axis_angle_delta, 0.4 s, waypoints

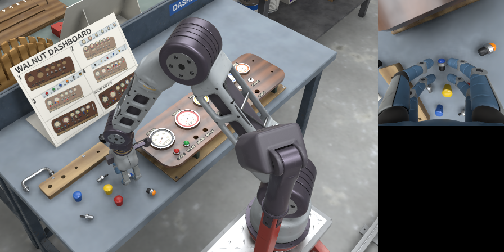R 724 160 36, 12 -6 -99, -96 26 -13, 27, tips 19 -22 146, 18 21 146, -18 20 146, -18 -20 146. Base. Camera 0 625 1184, 46 -48 -74, -72 -69 0

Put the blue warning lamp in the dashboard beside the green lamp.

position: -0.7 -2.8 1.0; rotation: 0.39 0.92 0.10 7.7; gripper: 2.7; thumb: 0.0 0.1 0.0; index: 0.0 0.0 0.0; middle: 0.0 0.1 0.0; ring: 0.0 -0.1 0.0
base: 0.0 0.0 0.0
